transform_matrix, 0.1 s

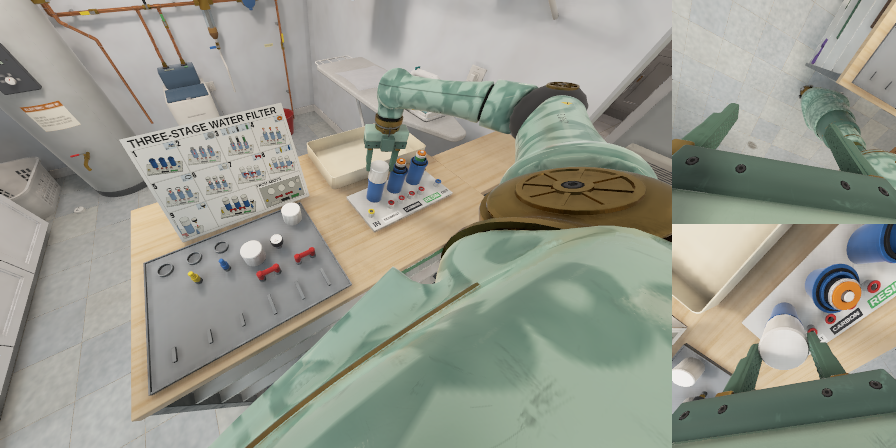R 408 -526 145, -2 4 -100, -69 -73 -1, 58. L 318 466 334, 0 0 -100, 0 -100 0, 110. Base. Head -43 52. Camera 98 -52 576, 44 -42 -79, -69 -73 0
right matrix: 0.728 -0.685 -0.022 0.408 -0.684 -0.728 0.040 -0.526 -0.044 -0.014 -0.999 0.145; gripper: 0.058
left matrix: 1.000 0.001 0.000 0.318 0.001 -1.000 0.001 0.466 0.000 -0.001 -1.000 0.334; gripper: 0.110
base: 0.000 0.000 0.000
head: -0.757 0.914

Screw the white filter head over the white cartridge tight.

right matrix: 0.333 -0.943 -0.030 0.408 -0.942 -0.334 0.033 -0.526 -0.041 0.017 -0.999 0.147; gripper: 0.048
left matrix: 1.000 0.001 0.000 0.318 0.001 -1.000 0.000 0.466 0.000 0.000 -1.000 0.334
head: -0.755 0.914
